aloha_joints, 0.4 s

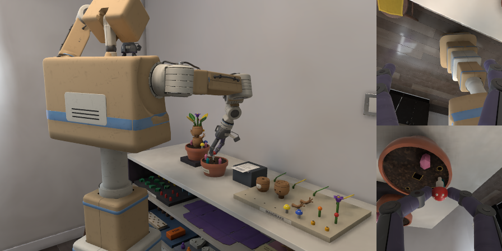R joints 84 25 -103 61 -57 20 -44, 494 -183 125, 2 40 -92, -100 8 1, 18, tips 0 -17 145, 0 18 146. L joints 152 4 -146 70 -82 71 -142, 404 245 505, 0 0 -100, 0 -100 0, 126, tips 0 75 146, 0 -74 147. Torso joints 587. Base. Camera -841 -809 565, 85 49 -20, 50 -87 -1
[2.654, 0.069, -2.544, 1.227, -1.438, 1.243, -2.486, 1.00, 0.000, 0.075, 0.146, 0.000, -0.074, 0.147, 1.474, 0.432, -1.806, 1.063, -0.993, 0.357, -0.775, 0.15, 0.000, -0.017, 0.145, 0.000, 0.018, 0.146, 0.587, 0.000, 0.000, 0.000]

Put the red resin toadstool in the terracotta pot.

[2.654, 0.069, -2.545, 1.226, -1.438, 1.244, -2.487, 1.00, 0.000, 0.075, 0.146, 0.000, -0.074, 0.147, 1.444, 0.425, -1.812, 1.044, -0.965, 0.346, -0.788, 0.03, 0.000, -0.005, 0.140, 0.000, -0.001, 0.138, 0.587, 0.000, 0.000, 0.001]
